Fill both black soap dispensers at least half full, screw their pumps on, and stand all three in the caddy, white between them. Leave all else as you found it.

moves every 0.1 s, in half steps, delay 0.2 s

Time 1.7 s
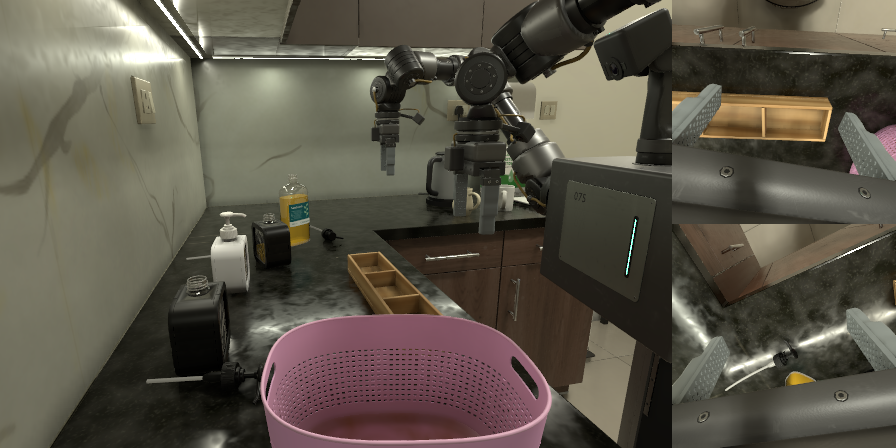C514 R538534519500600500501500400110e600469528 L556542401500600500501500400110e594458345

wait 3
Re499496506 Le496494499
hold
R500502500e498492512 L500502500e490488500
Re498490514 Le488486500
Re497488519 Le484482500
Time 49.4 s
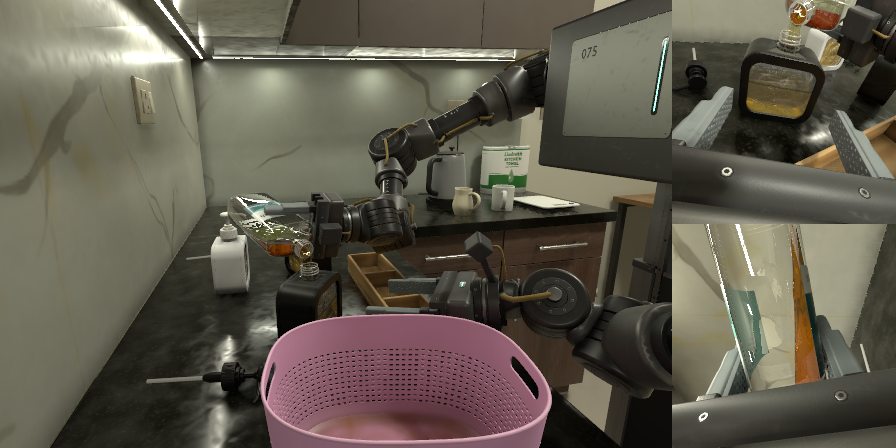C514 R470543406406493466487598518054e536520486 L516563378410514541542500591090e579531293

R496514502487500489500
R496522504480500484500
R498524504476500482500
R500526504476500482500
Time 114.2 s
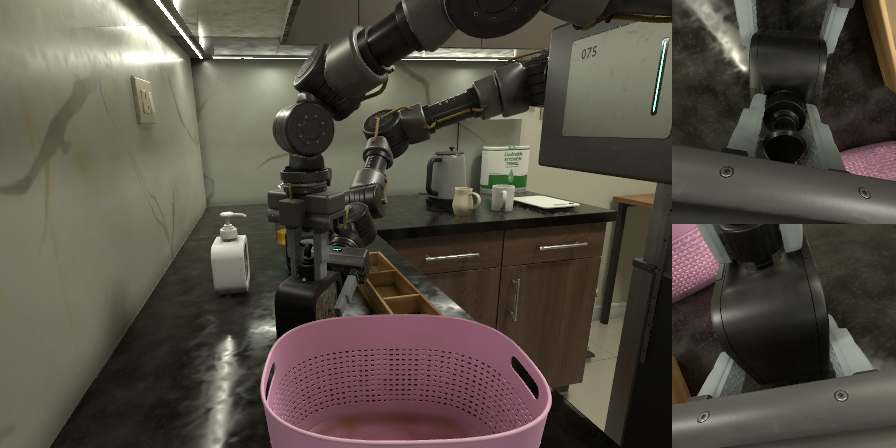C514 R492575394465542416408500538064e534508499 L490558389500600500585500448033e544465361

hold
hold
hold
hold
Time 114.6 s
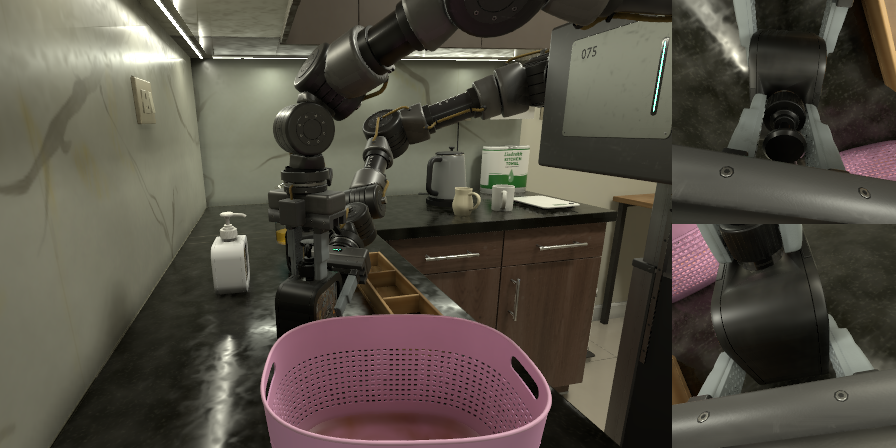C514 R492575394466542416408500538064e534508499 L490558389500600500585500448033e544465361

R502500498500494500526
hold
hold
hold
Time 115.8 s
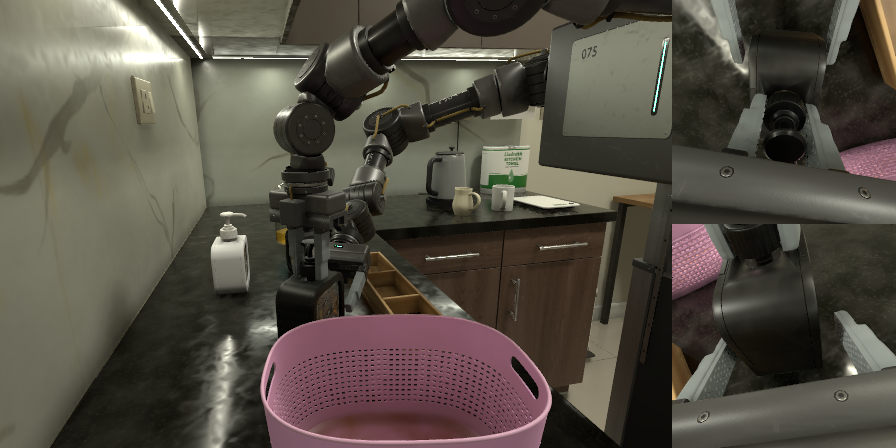C514 R493573398467543416407501536090e535506503 L491558389500600500584500445033e544464361

R507450562533522469500 L514456499500496500500
R493446557539530464500e485372489 L528444498502490500500e505456467
R477444554541540464500 L544440496504484498500e506454449
R457440556537552469500 L564444496504476498500e508452435
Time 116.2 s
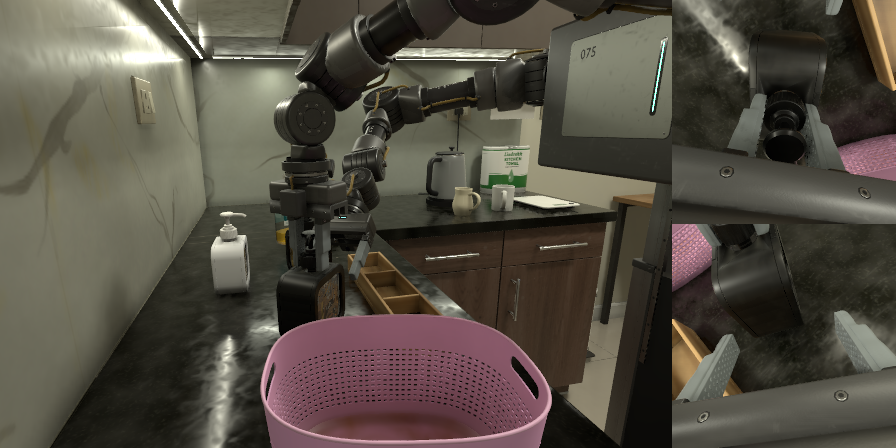C514 R496565411467560427412508546090e535490513 L491553389500600500584500446033e544461360

R441440561534562475500 L582454499504468496500e510456431
R423444565526572482500 L597464505502460496500
R408446566521580488500 L603474507500456498500
R393454566517586492500 L605488509498456498500
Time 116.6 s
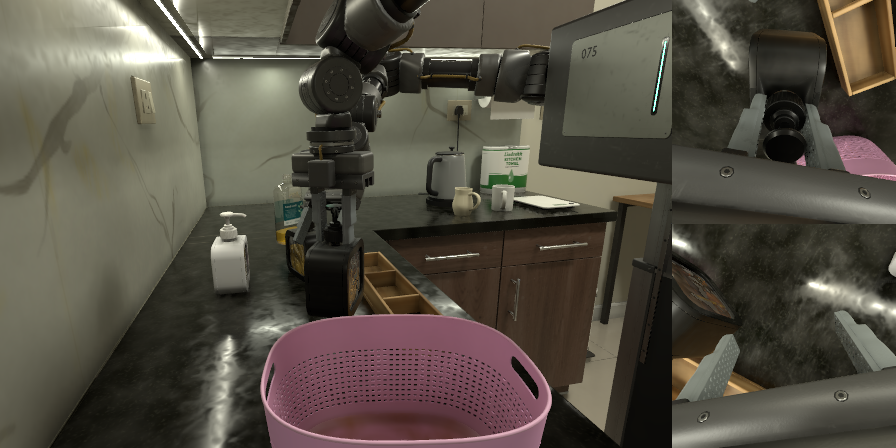C514 R489554422463581455434511574090e532468506 L503544389501600502592500460033e546451348

R385466562514588497500 L597500503496460498500
R380480553510586499500 L586510500496466498500
R386492546508580501500 L568516498496474500500
R411496534506562503500 L540518498498486500500
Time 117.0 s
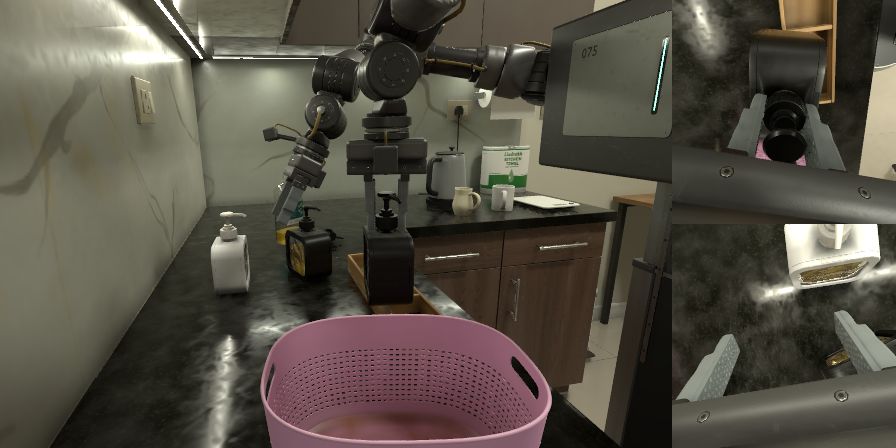C514 R469545435453587488483504598090e530460492 L522541390501600501599499487033e547449338

R442498521504542504500 L516516501
R471498511502522502500
hold
hold
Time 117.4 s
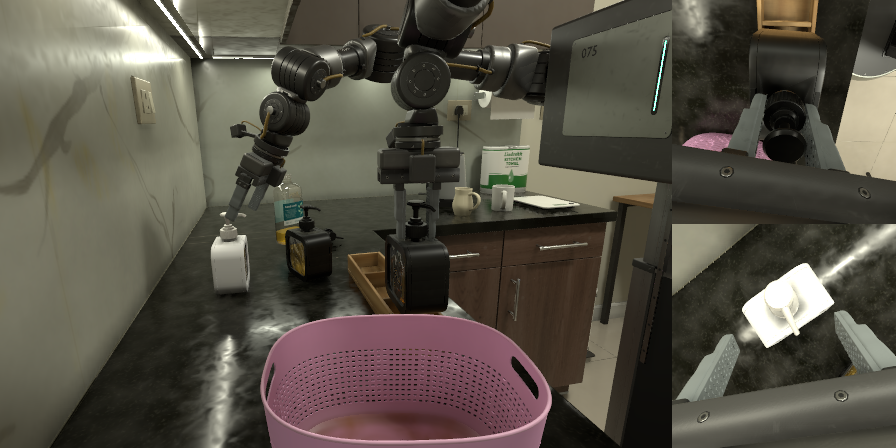C514 R451544442453587512525501597090e528465472 L531544389500600500600500499033e547451336

hold
hold
hold
hold
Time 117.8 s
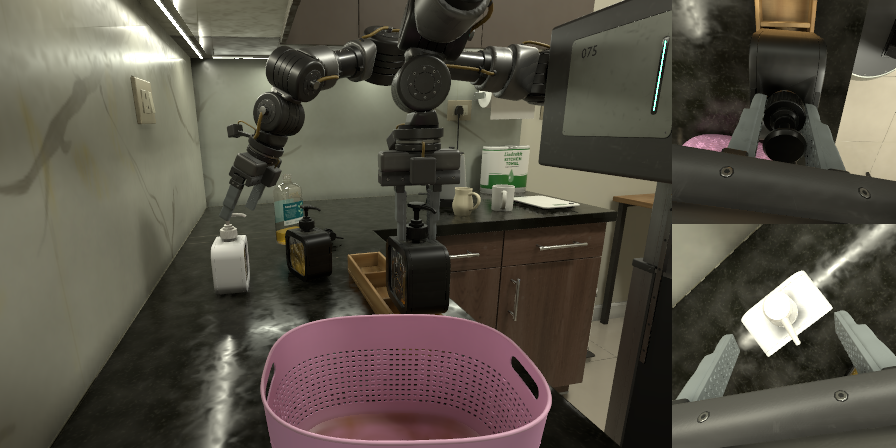C514 R450544443453587514529500596090e528466470 L531545390501600499600499499033e547451336

hold
hold
hold
hold
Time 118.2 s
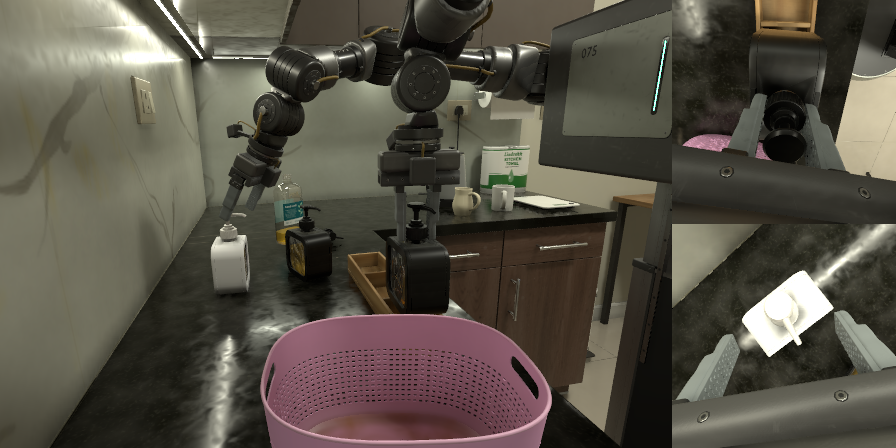C514 R450544443453587514529500596090e528466469 L531545390501600499600499499033e547451336

R500500500500500500470
R496510500 L502500498500498502500
R488520503500500502500 L502506498500496502500
R480536506 L502516498500496502500
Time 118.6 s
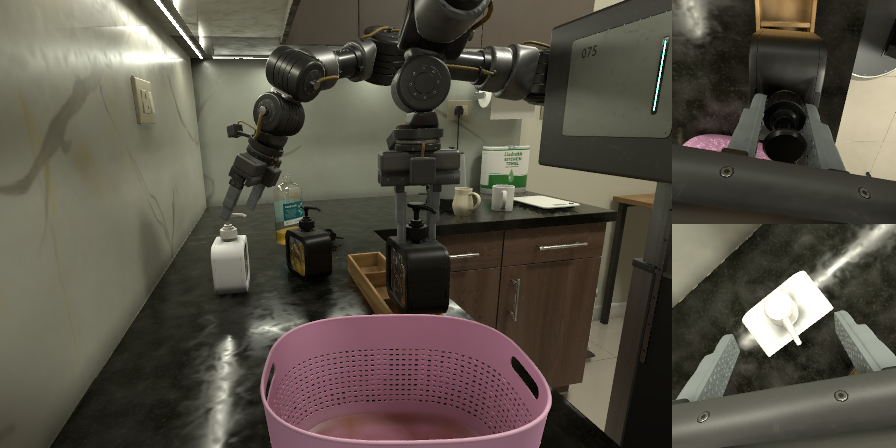C514 R450544443453587514529500596090e528466469 L531545390501600499600499499033e547451336

R475544508 L502526500500496502500
R474546506 L502534500
R478540506500498502500 L500536500
R486528503 L500532500
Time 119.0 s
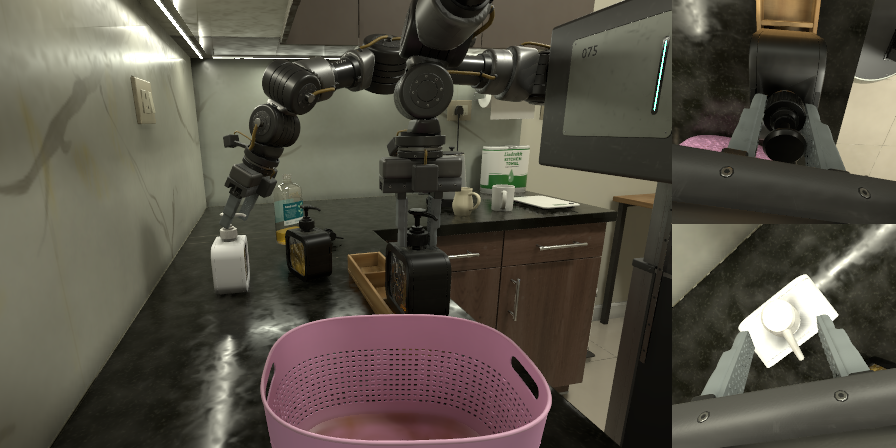C514 R447550444452587514529500596060e528472467 L532548389499600500600501502033e546454336

R492516503 L500526500
R496506502 L502516500
L500508500
R500498500
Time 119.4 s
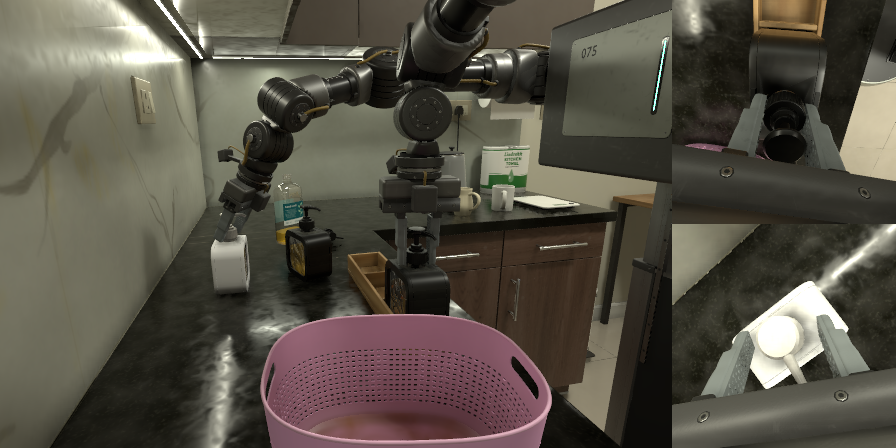C514 R443557445452587514528501596060e528478463 L532555389499600500600501502033e545459336

hold
hold
hold
hold
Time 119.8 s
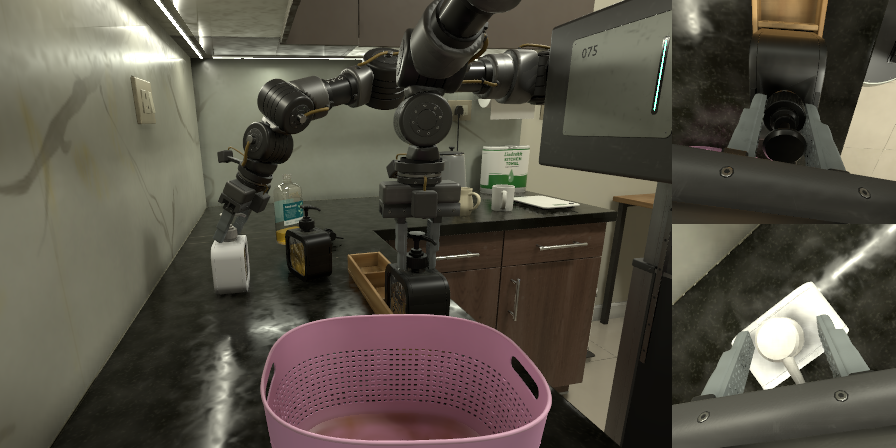C514 R443557445452586514528501596060e528479463 L532556389499600500600501502033e544460336

hold
hold
hold
R500500500500500500460 L500500500498500502537
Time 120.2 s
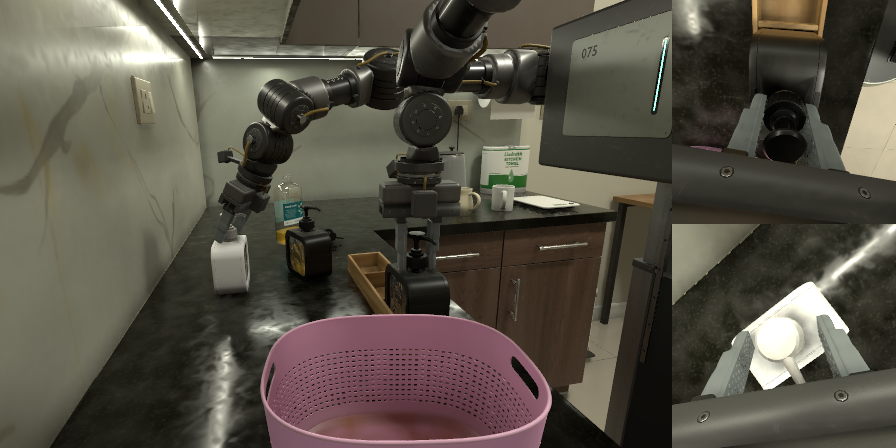C514 R443557445452586514528500596060e528479463 L531556389499600500600501502033e544460336

R500500500500500500460 L500502500
R502500500500500500460 L500502500
R500500500500500500460 L502502500500500500500
R500498500500500500463 L502500500
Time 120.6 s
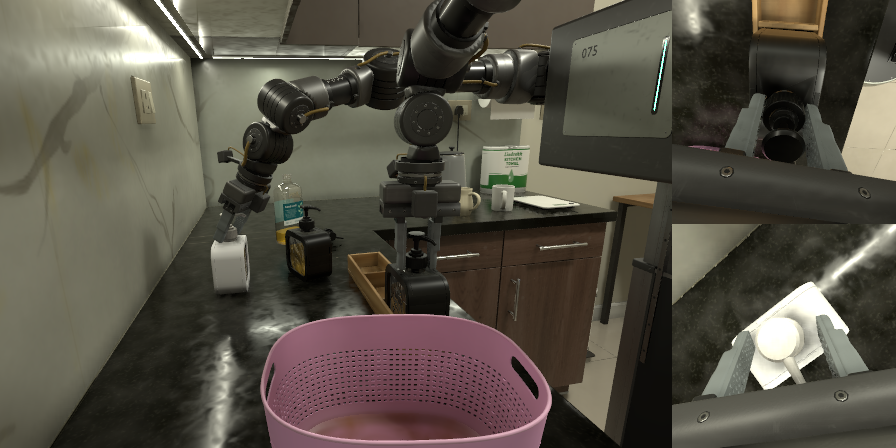C514 R443557445452586514528500596051e528479463 L531556389499600499600501502043e544460337

hold
hold
R500492500 L500488500
R500484500 L500472500
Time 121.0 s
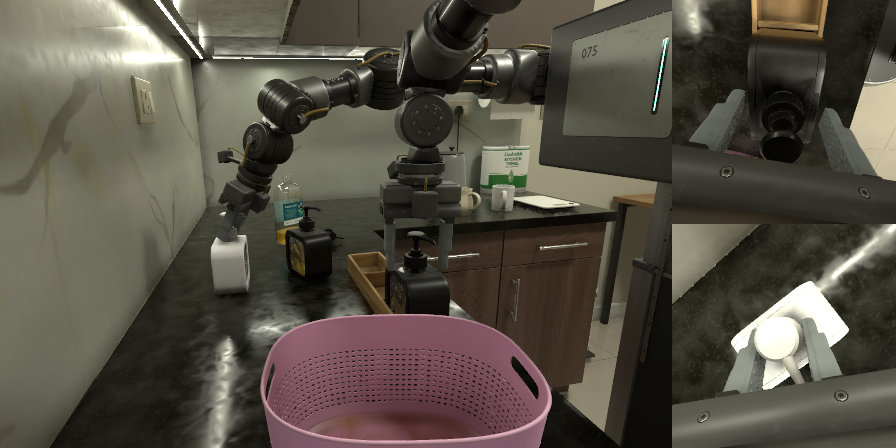C514 R443557445452587514528500596033e528479463 L532556389499600499600501502070e544460337

R504468498 L503450494e511458493
R511452491 L508430481
R526444480 L517424462
R543446466498500502500 L525432446
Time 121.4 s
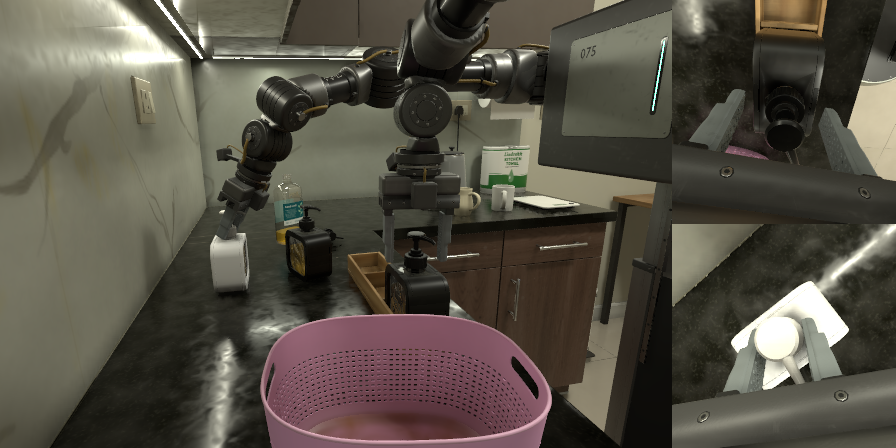C514 R443555445452587514528500596033e528477463 L531552389499600499600501502070e545456336

R558456451e504448518 L530446427
R569464440496498500500e503454510 L535458415
R579468435e506456503 L536466406
R587470436496500498500e506462499 L540470404
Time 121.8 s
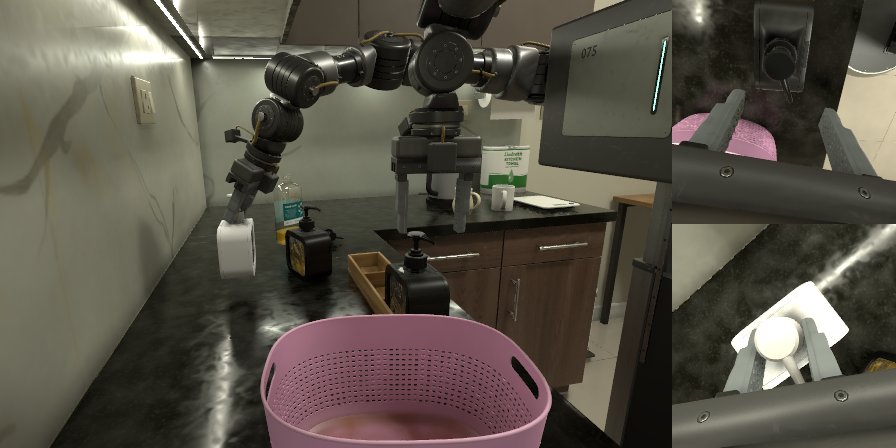C514 R450546439451586513528501596033e528468467 L535538380498600499600502502070e551446325

R593474444e508464495 L535474417
R598476453e508468497 L527480437
R603478467e511456493 L515488465
R607482478500502498500e515448489 L507494485
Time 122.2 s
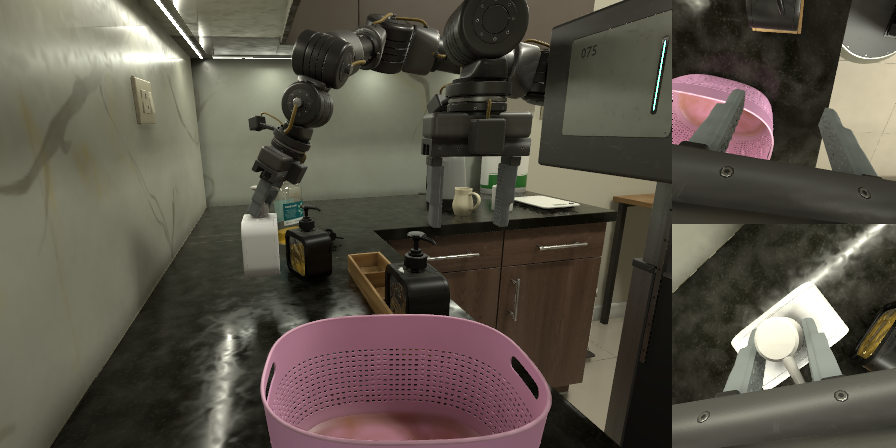C514 R466540427451587511528503596033e530460468 L542532362498600500600502502070e560441307

R610488490502502498500e520438482
R616494496e524436476
R618498498504500498500e525444470 L502500500
R618502495504498498500e528448459
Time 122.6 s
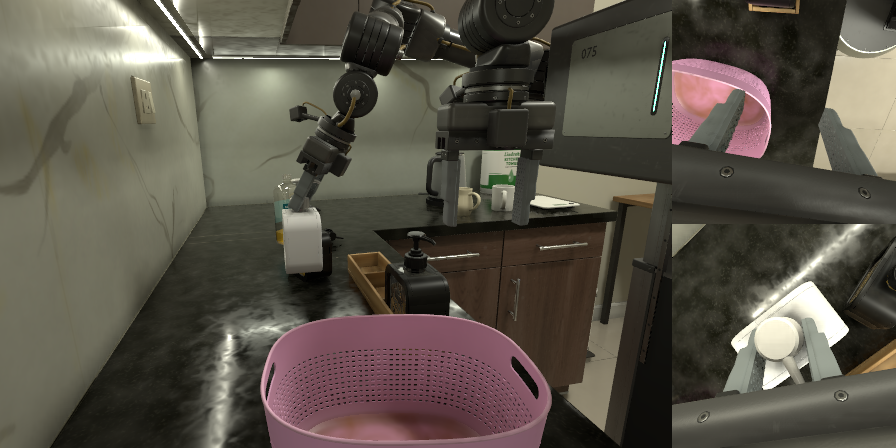C514 R486537421452587511528504596033e532450466 L544531357499600499600501502070e563441303

R612506496504498500500e530456451
R606510497504498500500e525470448
R592514498502498500500e518490452
R576518497502496500500e516496452
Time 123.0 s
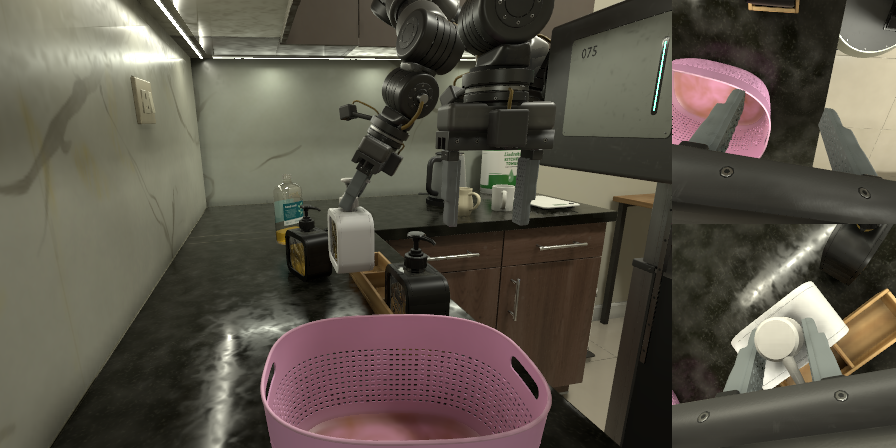C514 R508538420452587512527502596033e538440459 L544531357499600499600501502070e563441303

R552520497e516494456
R526518498e515494465
R508512499e508498481
Re503500494
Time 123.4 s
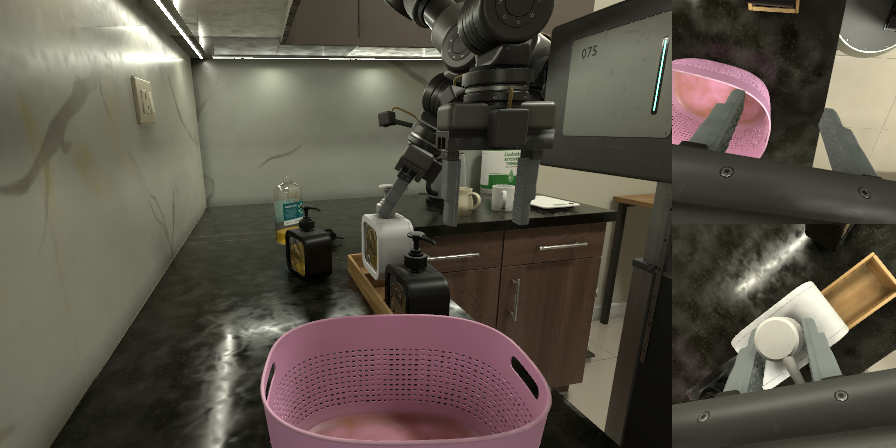C514 R524541420451587512525501597033e541438450 L544531357499600499600501502070e563441303

hold
hold
hold
hold
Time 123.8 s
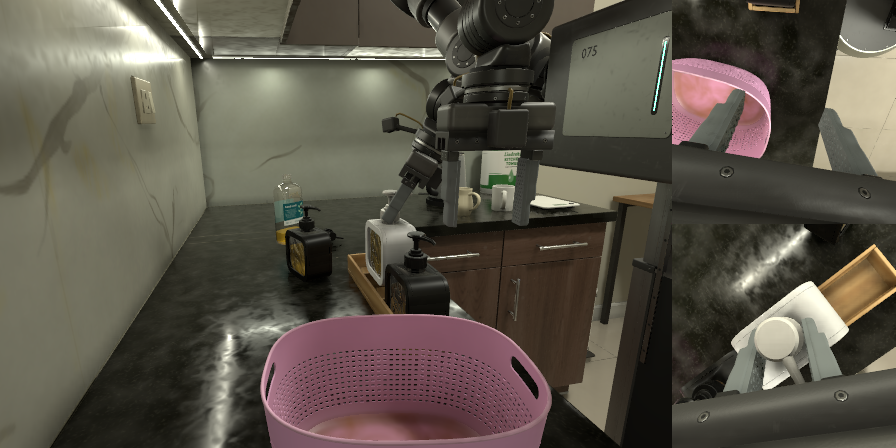C514 R524543420452587512525500597033e542438448 L544531357499600499600501502070e563441303

R502498500
R502500500
R502506502
R502516500
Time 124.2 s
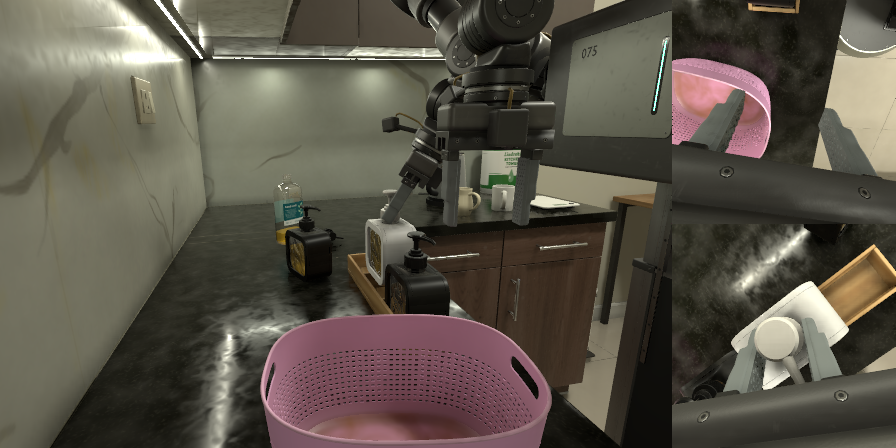C514 R525543420452587512525500597033e542438448 L544531357499600499600501502070e563441303

R502526500
R502534500
R502538500
R502534500
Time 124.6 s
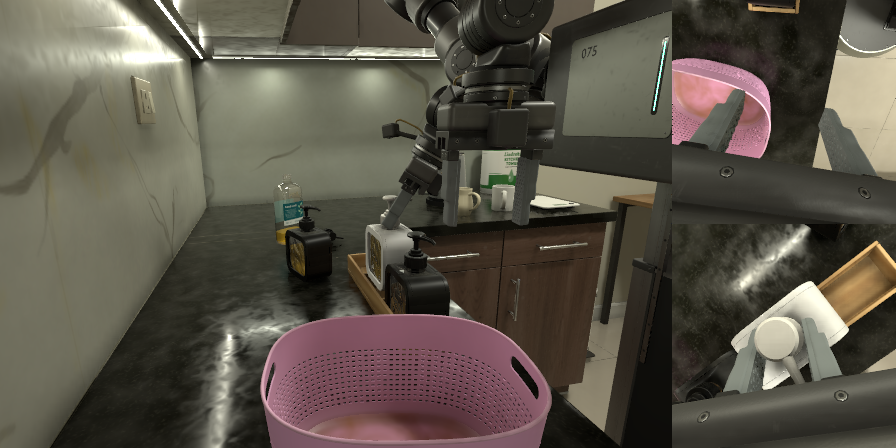C514 R525547420451587512525501597033e541441447 L544531357499600499600501502070e563441303

R502526500
R502516500
R502508500
Re503500492
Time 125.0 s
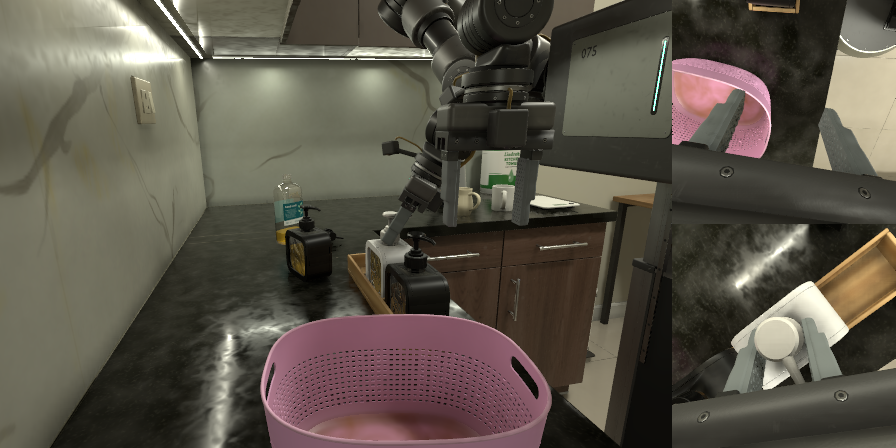C514 R525554420452587512525500597033e539448445 L544531357499600499600501502070e563441303

hold
hold
hold
hold
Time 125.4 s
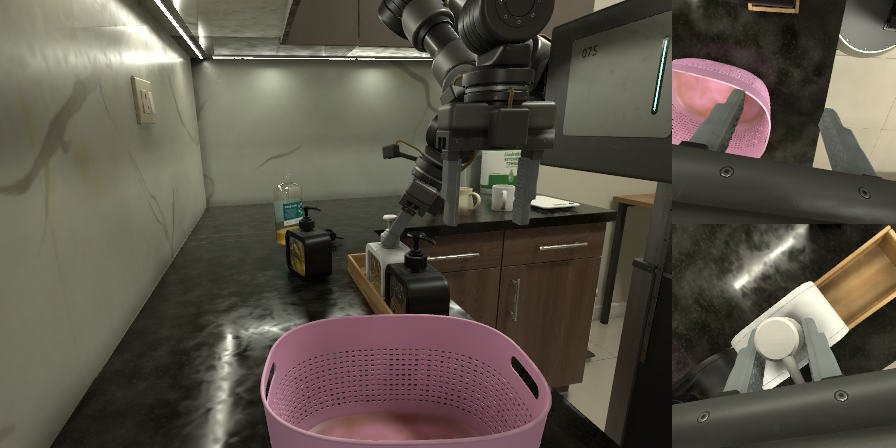C514 R525555420451586512525500597033e539449444 L544531357499600499600501502070e563441303

hold
R500504500500500500527
hold
hold
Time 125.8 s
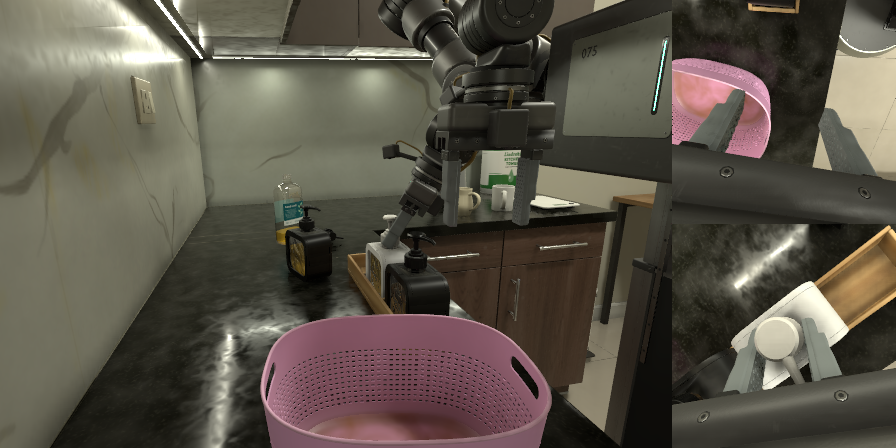C514 R525555420451586512525500597033e539448444 L544531357499600499600501502070e563441303

hold
R504494500
R514476499
R514460499502502498500
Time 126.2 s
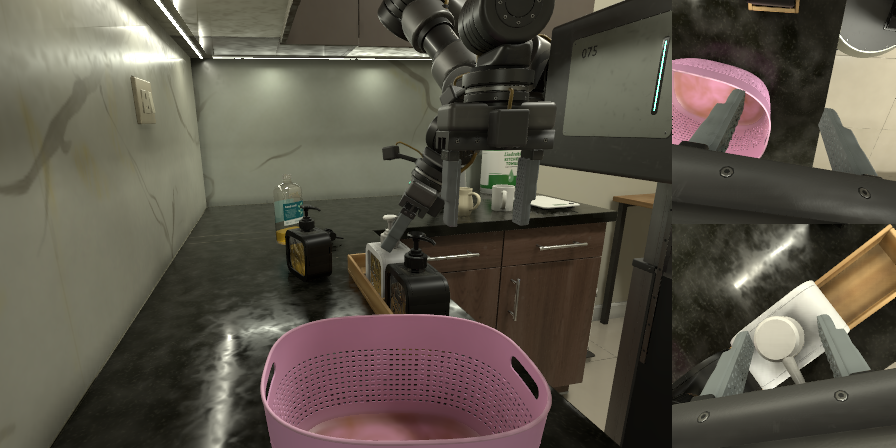C514 R525556420451586512525500597060e539449444 L544531357499600499600501502070e563441303

R498450502501506494500
R477454510501510490500e504458540
R452462524501514484500
R433468542498516480500
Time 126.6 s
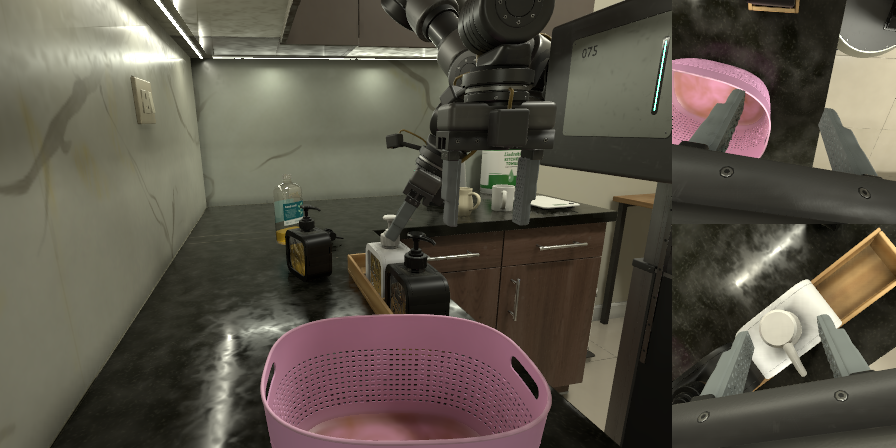C514 R526549419453587513526499596060e540444445 L544531357499600499600501502070e563441303

R423474559492518475500
R420474571486518473500
R425474583482516474500
R432476588478516476500
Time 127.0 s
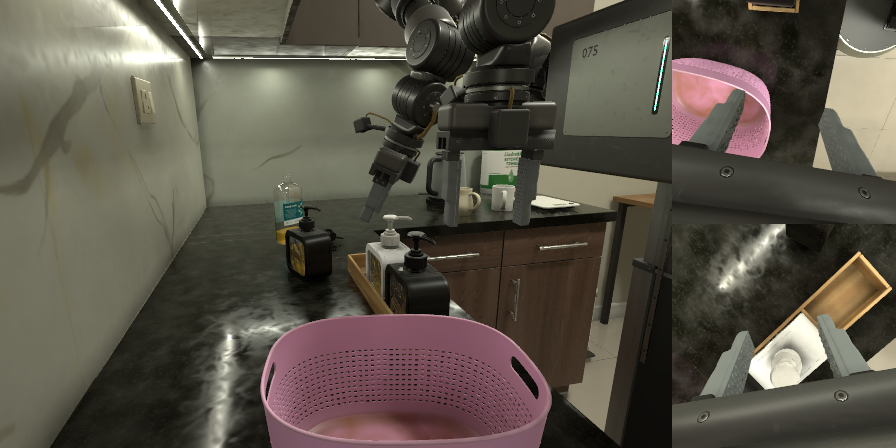C514 R515542426466593516536497593060e538439461 L544531357499600499600501502070e563441303

R434482592478516476500
R430494589482518478500e496534593
R423508583488518479500e489546555
R424520571492518481500e482556524
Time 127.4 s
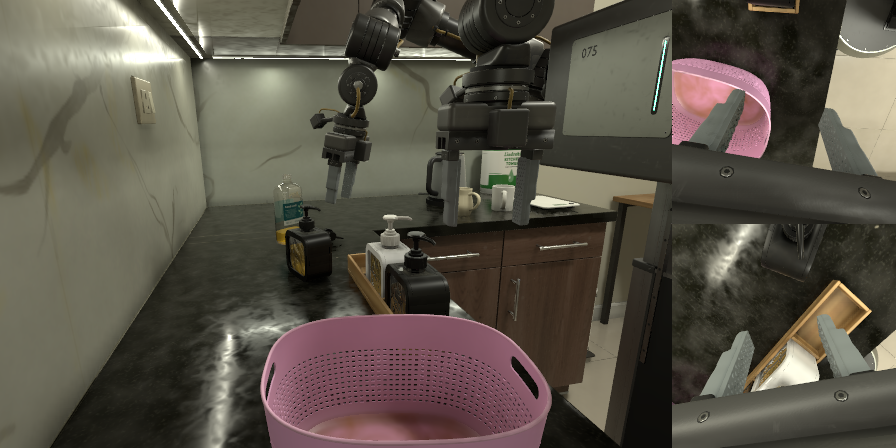C514 R501538443484599506546502589060e536440487 L544531357499600499600501502070e563441303

R440520551497514486500e482550502
R461516534499510490500e490534495
R483506514500506496500
hold
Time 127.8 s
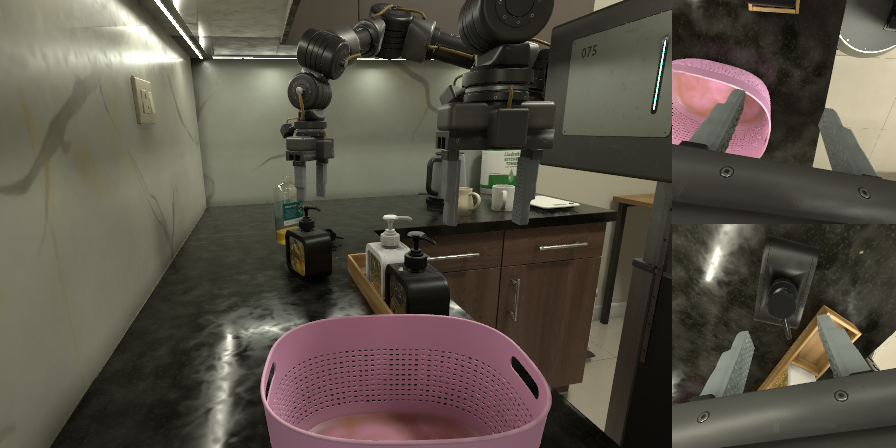C514 R487541458498600500556501583060e533450495 L544531357499600499600501502070e563441303

hold
R500500500
hold
R498512500
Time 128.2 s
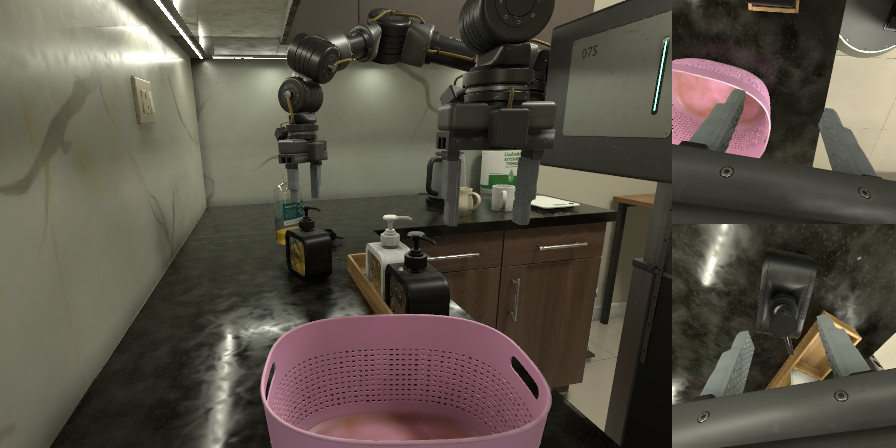C514 R485541460500600500559500581060e533452494 L544531357499600499600501502070e563441303

R500524500
R500542500
R500554500
R498560500
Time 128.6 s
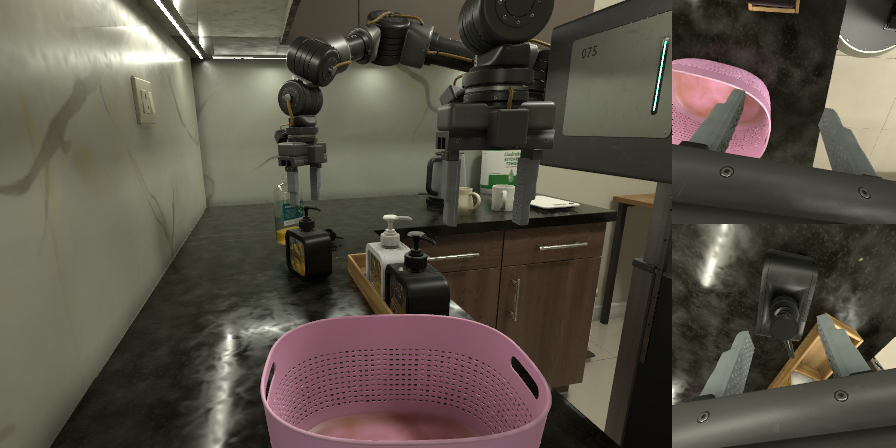C514 R484544460500600500558500581060e532453494 L544531357499600499600501502070e563441303

R498556498
R500540500
R500524500
hold
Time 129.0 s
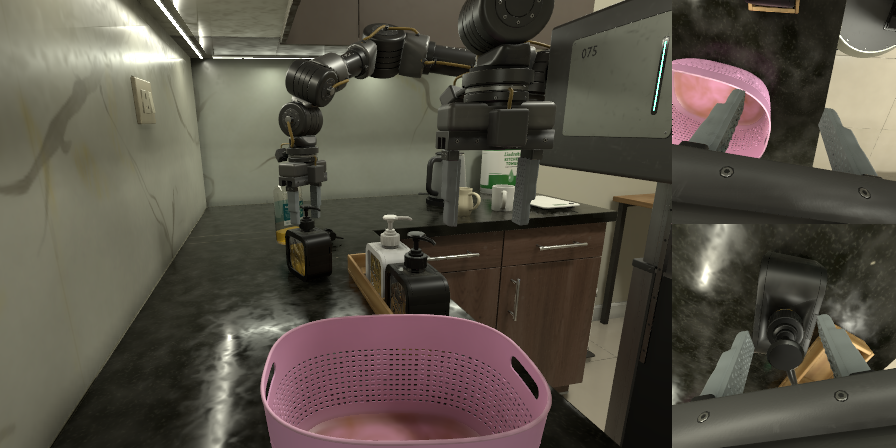C514 R484555459500600500558500581060e530461493 L544531357499600499600501502070e563441303

hold
hold
R500500500
R500500500500498500460
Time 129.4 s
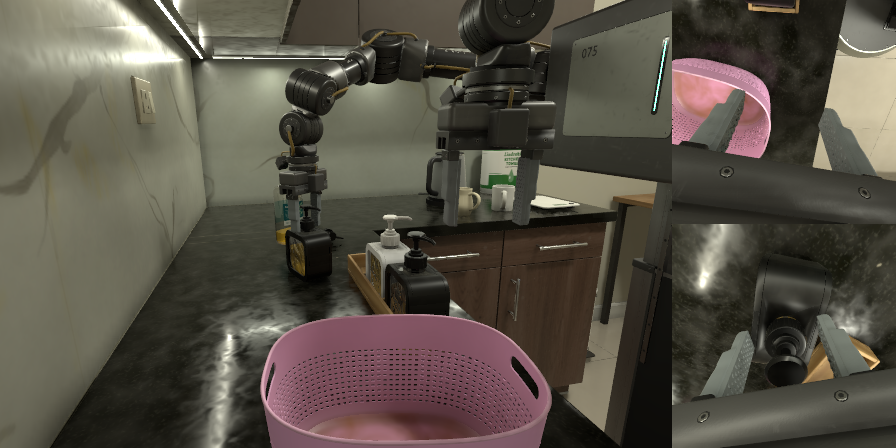C514 R484558459500600500558500581060e530463493 L544531357499600499600501502070e563441303

R502500500500498500460
R502500500500500500460
R500500500500500500460
R500500500500500500461
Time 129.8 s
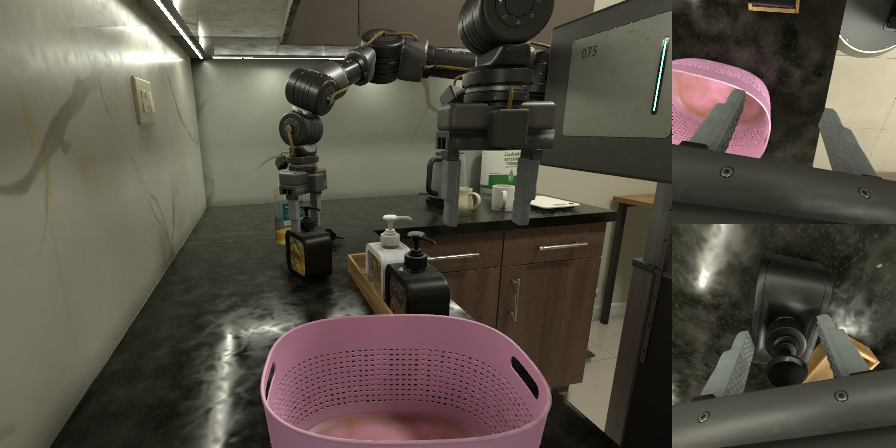C514 R484558459500600500558500582054e530463493 L544531357499600499600501502070e563441303

hold
hold
R500492500
R500482500
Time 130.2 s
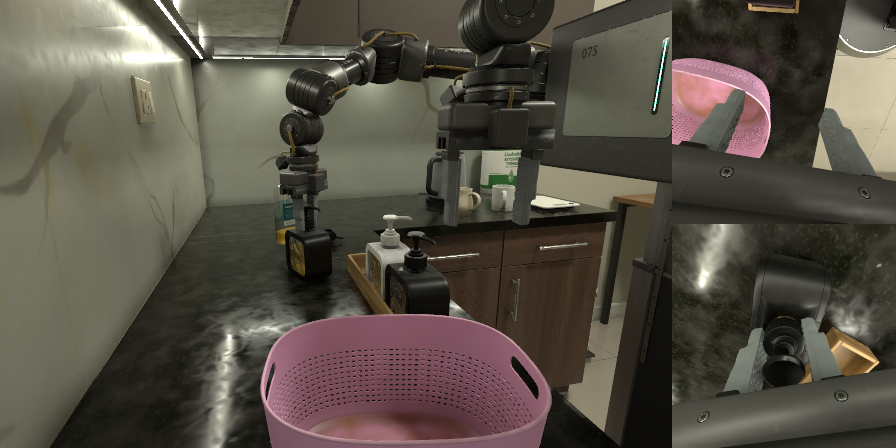C514 R484558460500600500558500581033e530463493 L544531357499600499600501502070e563441303

R504464498500502500500
R512448497500504500500
R529438491500510500500
R545434488500514498500
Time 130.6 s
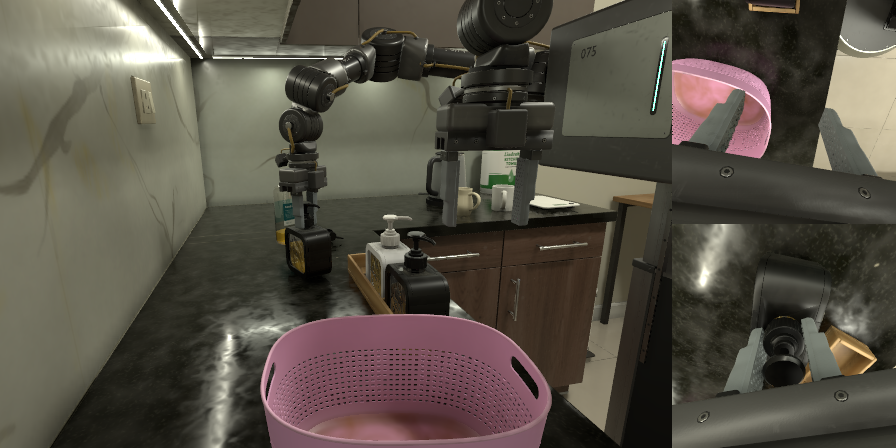C514 R484555459500600500558500581033e530461493 L544531357499600499600501502070e563441303

R561442481500518496500e516458523
R568454474497522494500e516464523
R578468471498524496500
R584478472498524498500
